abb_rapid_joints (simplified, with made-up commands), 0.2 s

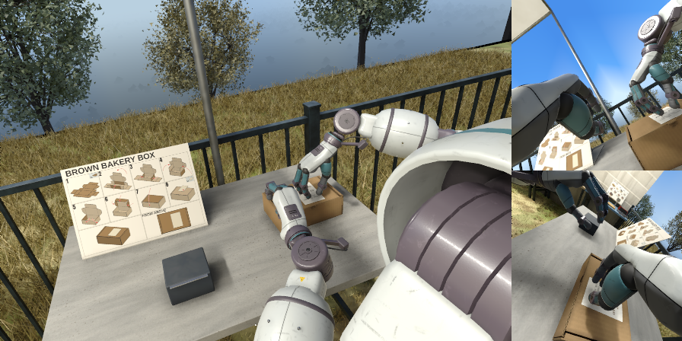R joints 74 33 -55 91 85 -69 -41, 725 -31 109, 1 7 -100, 12 99 7, 22, tips 22 36 153, 30 79 154, 6 79 154. L joints 20 35 -30 129 -51 -41 73, 643 138 175, 86 -6 -50, -50 4 -86, 25, tips 21 -35 154, 29 -81 155, 6 -81 155. Torso joints 489. Base. Camera -52 454 722, 82 -30 -49, -40 -91 -10
T_ROB_R: MoveAbsJ [74.4,33.4,-55.3,90.9,85.0,-68.6,-40.8], v10, fine, tool0;
T_ROB_R: g_MoveTo 21.7;
T_ROB_R: Set_thumb [21.8,36.5,153.4];
T_ROB_R: Set_index [29.6,78.5,154.1];
T_ROB_R: Set_middle [5.6,78.8,154.2];
T_ROB_L: MoveAbsJ [20.5,35.3,-30.2,129.4,-51.2,-41.4,73.3], v10, fine, tool0;
T_ROB_L: g_MoveTo 24.9;
T_ROB_L: Set_thumb [21.3,-35.5,153.9];
T_ROB_L: Set_index [29.4,-80.6,154.8];
T_ROB_L: Set_middle [5.6,-80.9,154.5];
Set_torso [489.4];
Set_base [0.0,0.0,0.0];

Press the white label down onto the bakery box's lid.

T_ROB_R: MoveAbsJ [73.8,37.4,-52.7,94.2,86.8,-68.6,-39.1], v200, fine, tool0;
T_ROB_R: g_MoveTo 41.1;
T_ROB_R: Set_thumb [21.7,25.4,152.8];
T_ROB_R: Set_index [29.6,89.6,154.1];
T_ROB_R: Set_middle [5.6,89.4,154.2];
T_ROB_L: MoveAbsJ [20.5,35.2,-30.4,129.5,-51.3,-41.5,73.1], v10, fine, tool0;
T_ROB_L: g_MoveTo 43.1;
T_ROB_L: Set_thumb [21.4,-24.8,152.9];
T_ROB_L: Set_index [29.4,-91.3,154.8];
T_ROB_L: Set_middle [5.6,-91.6,154.6];
Set_base [0.1,-0.2,0.0];
